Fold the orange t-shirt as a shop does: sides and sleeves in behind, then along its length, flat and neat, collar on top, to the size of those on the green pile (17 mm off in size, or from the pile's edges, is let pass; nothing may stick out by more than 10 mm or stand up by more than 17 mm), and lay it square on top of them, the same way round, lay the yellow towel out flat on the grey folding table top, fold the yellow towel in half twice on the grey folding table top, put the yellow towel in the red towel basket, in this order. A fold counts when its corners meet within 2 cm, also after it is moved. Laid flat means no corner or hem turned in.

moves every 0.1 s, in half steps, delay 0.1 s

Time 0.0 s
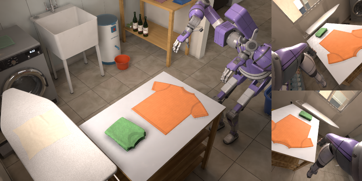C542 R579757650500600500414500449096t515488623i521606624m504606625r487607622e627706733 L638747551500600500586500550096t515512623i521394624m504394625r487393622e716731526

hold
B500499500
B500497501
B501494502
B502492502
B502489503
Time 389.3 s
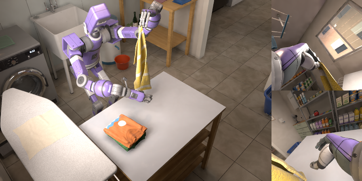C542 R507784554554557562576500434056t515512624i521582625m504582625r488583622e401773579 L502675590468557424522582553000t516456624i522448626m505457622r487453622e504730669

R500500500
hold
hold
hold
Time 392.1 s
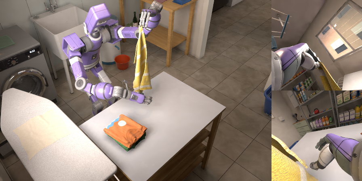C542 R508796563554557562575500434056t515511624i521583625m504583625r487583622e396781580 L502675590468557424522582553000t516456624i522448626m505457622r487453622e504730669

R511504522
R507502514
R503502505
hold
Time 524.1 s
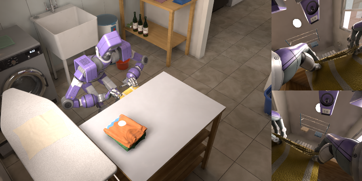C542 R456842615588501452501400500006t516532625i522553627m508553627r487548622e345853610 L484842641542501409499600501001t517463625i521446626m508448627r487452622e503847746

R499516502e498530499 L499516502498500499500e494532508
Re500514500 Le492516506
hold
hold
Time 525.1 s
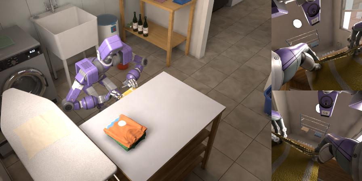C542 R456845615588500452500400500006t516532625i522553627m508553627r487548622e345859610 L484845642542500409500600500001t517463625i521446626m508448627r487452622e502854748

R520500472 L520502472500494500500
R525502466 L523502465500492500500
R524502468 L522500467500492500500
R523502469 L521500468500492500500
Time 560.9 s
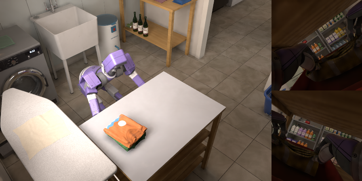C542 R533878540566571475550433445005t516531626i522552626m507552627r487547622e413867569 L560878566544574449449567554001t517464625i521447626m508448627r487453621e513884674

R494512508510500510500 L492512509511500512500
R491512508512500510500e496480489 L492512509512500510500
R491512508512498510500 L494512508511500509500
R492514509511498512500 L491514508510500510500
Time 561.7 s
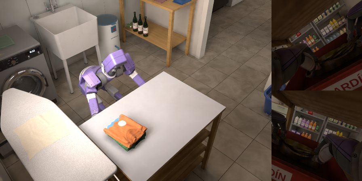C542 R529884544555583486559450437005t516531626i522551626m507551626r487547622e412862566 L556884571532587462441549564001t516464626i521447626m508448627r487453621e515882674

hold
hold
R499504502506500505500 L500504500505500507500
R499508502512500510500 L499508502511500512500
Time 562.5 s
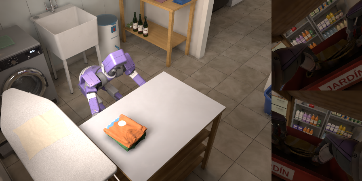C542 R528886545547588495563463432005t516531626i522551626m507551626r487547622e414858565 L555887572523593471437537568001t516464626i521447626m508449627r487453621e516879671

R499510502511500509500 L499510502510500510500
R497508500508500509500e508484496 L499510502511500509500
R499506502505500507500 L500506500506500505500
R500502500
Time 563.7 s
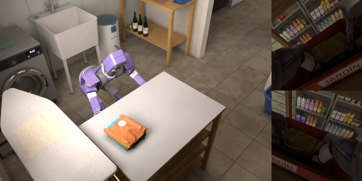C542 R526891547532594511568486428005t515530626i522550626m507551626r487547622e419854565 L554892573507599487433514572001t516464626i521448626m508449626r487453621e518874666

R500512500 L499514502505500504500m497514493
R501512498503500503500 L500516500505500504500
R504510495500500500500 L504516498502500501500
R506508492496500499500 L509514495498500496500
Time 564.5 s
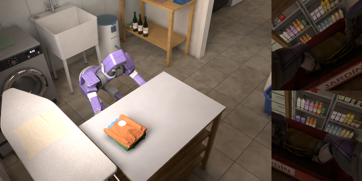C542 R529892545534594509568482429005t515530626i522550626m507551626r487547622e420854566 L555893571510598485433518572000t515464626i521448626m504450626r487453621e517874665

R509508486492502494500 L512512492494500495500
R507508488494500495500 L512512492495500493500
R505508491
hold
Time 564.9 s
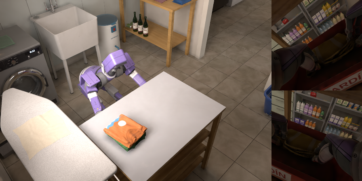C542 R531892543538592505567476429005t515531626i522550626m507551626r487547622e421856567 L558893569514597481434524572000t515464625i521448626m504450626r487453621e517874665

hold
R497504497494502495500 L500506503495498496500
R494502501489502491500e481510498 L498502506489498491500
R492498504488500490500 L496500507488500490500
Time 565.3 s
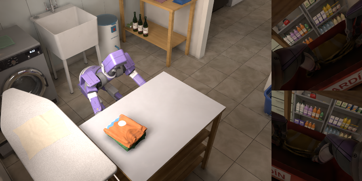C542 R530892543541591502566473430005t515531626i522551626m507551626r487547622e420856567 L557893569516596478434527570000t515464625i521448626m504449626r487453621e516875666

R493496505489500491500 L496498507490500490500
R495498503492500494500 L498498506494500492500
L499500502497500497500
R500500500
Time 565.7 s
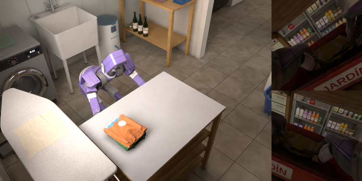C542 R529891544545589496564465432005t516531626i522551626m507551627r487547622e416859566 L557892570522593472437535569000t515463625i521447626m503449627r487453622e516879670

hold
Rt504540482m498487493 Lt504461481
Rt502529488i498487494m497495495r499507501 L499500502t503473488i499512494m501504496r500493501
R500498500502500501500t500505497i499507499m497510499r499521502 L499500502502500501500t500498497i500493499m500490498r499483501
R499498502t500489499i500522500m498518500r499528501 Lt499517499i500480500m500479499r500475500
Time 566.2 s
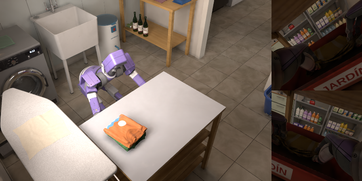C542 R530891544545589497564465432006t515532625i521553626m506553626r487551622e416859566 L557892570522594472436535569001t516463625i521446626m504448626r487449622e515879670

R499498502502500501500t500486499m499521499r500519499 L500498500502500501500t499521500i500483500m501481500r501483500
R499500502502500501500t500485499i500519498m499516499r501510498 L499496502503500503500t500519500i500483499m501485500r501491499
R499498502502500501500t500494500i500507499m499507499 Lt500507500i500493500r500495499
R499498502503500503500t500499500i500501500m500501500 L500498500502500501500t500501500i500498500m500497500r500496500
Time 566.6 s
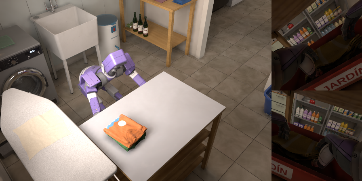C542 R529891544544590498564466431043t515518624i521576625m504576625r487575622e416858566 L557892570520594474436533569042t515482624i521425625m504426625r487428622e516879670

L499498502502500501500t500499500
R500498500502500501500 L499496502502500501500i500501500
R499498502502500501500 L499498502503500503500
R499498502503500503500 L499498502
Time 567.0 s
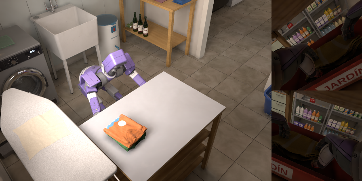C542 R529891544543590499565468431042t515518624i521575626m504576625r487576622e416857566 L556891570519595475435532570042t515482624i521425625m504424625r487424622e516878669

R499498502 L500498500502500501500
R500498500502500501500 L500498500502500501500
R500498500502500501500 L497498500
L499498502502500501500
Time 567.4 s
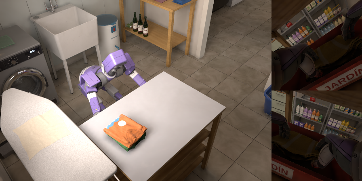C542 R529890544542591501565470430042t515518624i521575626m504576625r487576622e417857566 L556891571518595476435530570042t515482624i521425625m504424625r487424622e516877669

R499500502
hold
hold
R500500500503500503500t500497500i500503500m500503500r500503500 L500500500502500504500t500503500i500497500m500497500r500497500
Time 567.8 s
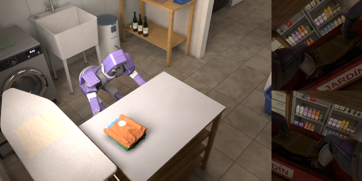C542 R529890544542591501565471430042t515518624i521575626m504576625r487576622e417857566 L556891571518596477435529570042t515482624i521425625m504424625r487424622e516877669

R499498502506500508500t500492500i500509500m500508500r500509500 L500498500505500507500t500508500i500491500m500492500r500491500
R499496502506500508500t500491500i500510500m500509500r500509500 L498498499508500506500t500509500i500490500m500491500r500490500
R500498500508500506500 L497498500508500506500t500507500
R500500500508500506500 L499500502508500506500
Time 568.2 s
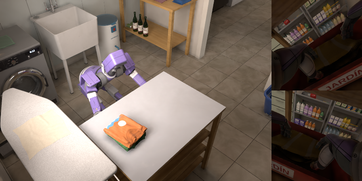C542 R528890545538592505566477429059t515510624i521584626m504584625r487585622e418855565 L556890571514597481434523571059t515490624i521416626m504416625r487415622e517876667

R499498502506500508500 L499498502508500506500
R499498502506500508500 L499498502508500509500
R500498500508500506500 L499498502506500508500
L500498500505500504500
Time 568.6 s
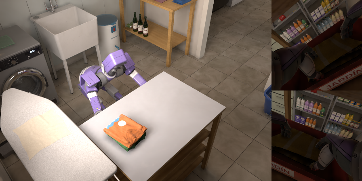C542 R528890545533594510567484428062t515509624i521585626m504585625r487586622e420853565 L555890572508599487433515572062t515492624i521415625m504415625r487414622e517873664

R500500500502500501500
R500500500
hold
R500498500 L501498498498500499500
R503490497494500495500e495494496 L503490497494500495500
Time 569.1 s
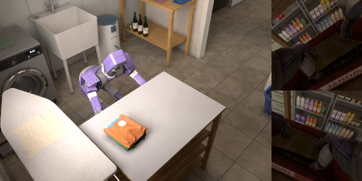C542 R528890545532594512568486428062t515509624i521585626m504585625r487586622e421852566 L555890572507599488432513573062t515492624i521415625m504415625r487414622e518872663

R504480493488500490500e489494494 L504482495490500490500
R505476494486500489500 L507478495487500487500
R507476495487500487500 L506476492485500487500
R505478494487500487500 L508476494486500489500
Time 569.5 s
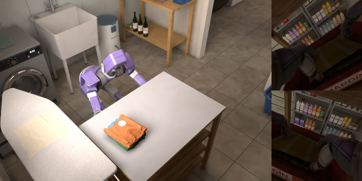C542 R529886544537593505567477429062t515509624i521585626m504585625r487586622e419852565 L556887570513597482434523571062t515492624i521415625m504415625r487414622e518873665

R504480493489500488500 L507478495489500488500
R504486495492500494500 L503486497492500491500
R503496500497500497500
hold
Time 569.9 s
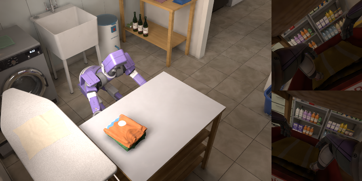C542 R530882542544590498564467431062t515509624i521585626m504585625r487586622e417853565 L558882569521594473436534569062t515492624i521415625m504415625r487414622e518874667

hold
R497504500500500503500t500504500i500498500m500497500r500497500
R496510502499502507500t500510500i500492500m500492500r500492500
R495514503498502509500t500512500i500488500m500488500r500488500
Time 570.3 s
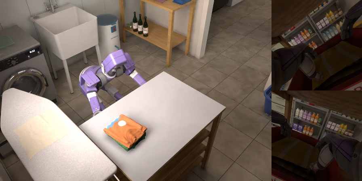C542 R530882543544590497564467431060t515509624i521585626m504585625r487585622e417853565 L558882569521594473436534569062t515492624i521415625m504415625r487414622e517875667

R495514503499502507500t500504500i500490500m500495500r500495500
R495514503499502507500t500503500m500495500r500495500
R495514503498502509500t500502500
R495512503498502509500t500505500i500497500m500498500
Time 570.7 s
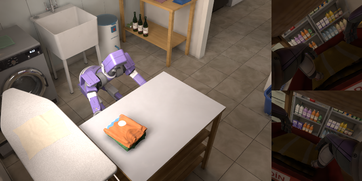C542 R529885543538592496565470430041t515518624i521573626m504575625r487575622e418853565 L558882569521594473436534569062t515492624i521415625m504415625r487414622e517875667

R496512502499502507500t500500501i499500500
R499512502t500503500i500498500m500499500
R499514502500500503500t500499500i500501500m500500501
R499512502t500500499
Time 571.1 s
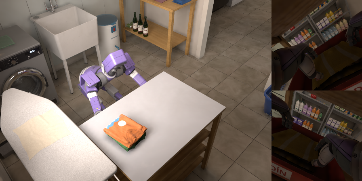C542 R528888544534594495566472430036t515521625i521571626m504573625r487573622e419853565 L558882569521594473436534569062t515492624i521415625m504415625r487414622e517875667

R499512502502500501500t500499500
R499512502m500500499
R500510500
R500512500
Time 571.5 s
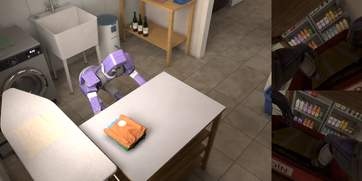C542 R527891544533594495566474430036t515521624i521572626m504573626r487573622e419854566 L558882569521594473436534569062t515492624i521415625m504415625r487414622e517875667

R499512502502500501500
hold
hold
hold
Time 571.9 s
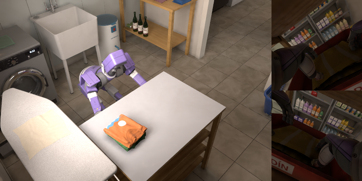C542 R527892544532595496566474430036t515521624i521572626m504573625r487573622e419855566 L558882569521594473436534569062t515492624i521415625m504415625r487414622e517875667

R500502500503500503500t500494500i500505500m500504500r500505500
R500500500506500505500t500493500e507486498
R501498498505500507500
R501498498505500507500t500499500
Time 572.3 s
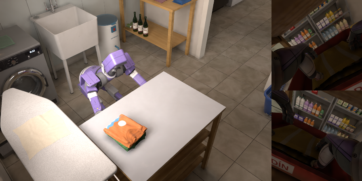C542 R527893544530595499567478429045t515516624i521577626m504576625r487577622e420854566 L558882569521594473436534569062t515492624i521415625m504415625r487414622e517875667

R500500500508500506500t500501500
R500498500506500505500
R500498500503500503500
hold
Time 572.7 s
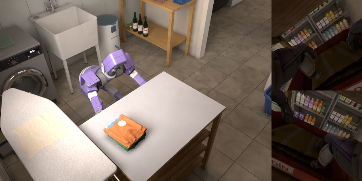C542 R527893544526597503568484428046t515516624i521577626m504577625r487578622e422852566 L558882569521594473436534569062t515492624i521415625m504415625r487414622e517875667

R500500500
hold
Rt500503500i500497500m500498500r500497500
R503500497t500509500i500491500m500492500r500491500
R504500495502500501500t500512500i500488500m500489500r500488500
R507498495t500504499i500497499m500499500r500495500
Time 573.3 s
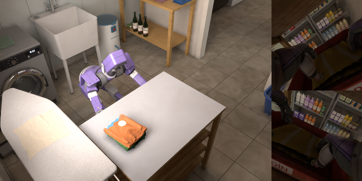C542 R527893544526597503568484428035t515522624i521571626m504572625r487572622e422852566 L558882569521594473436534569062t515492624i521415625m504415625r487414622e517875667

R507498495t501516496i500491498m500496499r500495500
R505500494t503528490i499484495m500492497r500496500
R504500495502500501500t503531488i499481494m500489497
R504500495t503520491r500497500
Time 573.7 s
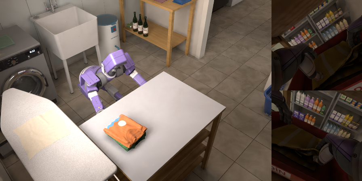C542 R528892543525597504568485428006t515541620i521561624m504564623r487564622e424851567 L558882569521594473436534569062t515492624i521415625m504415625r487414622e517875667

R504500495t503512496i500489497m500496500r500497500
R503500497t502506499i500491498m500498501r500496500
R501500498t502503500i500493499r500496500
Rt501500501i499494499r500496500
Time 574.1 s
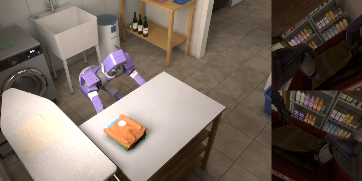C542 R529892542525597504568486428004t515542621i521561625m504561624r487560622e425851567 L558882569521594473436534569062t515492624i521415625m504415625r487414622e517875667

Rt501499501i499495499m500499500
Rt501498501i500496499r500498500
Rt501498501i500498500m500500501
Rt501498501
R500502500i500499500r500499500
Rr500498500
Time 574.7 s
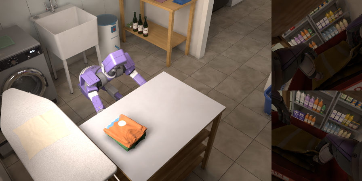C542 R529892542525597504568486428009t515535624i521559625m504561625r487556622e425851567 L558882569521594473436534569062t515492624i521415625m504415625r487414622e517875667

hold
Rt500499500
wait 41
Rt501503500i500498500m500499500
R501500498t501513496i500493498m500497499
R503498497t503524490i499486494m500493497
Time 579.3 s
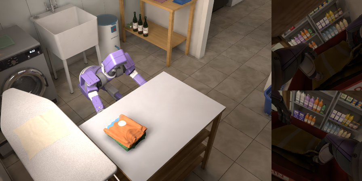C542 R529892542525597504568486428009t515535624i521558625m504560625r487555622e425851567 L558882569521594473436534569062t515492624i521415625m504415625r487414622e517875667

Rt504531485i499481492m501491496
hold
hold
Rt503529485m500492497r500498500
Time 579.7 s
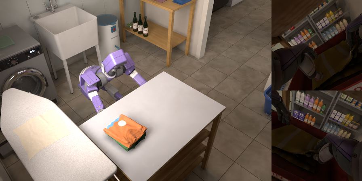C542 R530892542525597504568486428001t516540623i525556625m505557624r487555622e426851567 L558882569521594473436534569062t515492624i521415625m504415625r487414622e517875667

hold
Ri494481492
Rt503529485m500491496r500499500
R500500500i498480491
R499496502i504479491
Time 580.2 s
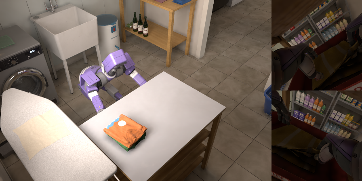C542 R529892542525597504568486428001t511541622i516557625m504556624r487553622e426851567 L558882569521594473436534569062t515492624i521415625m504415625r487414622e517875667

R499494502
R499494502
R497494503t508530485
R495496506
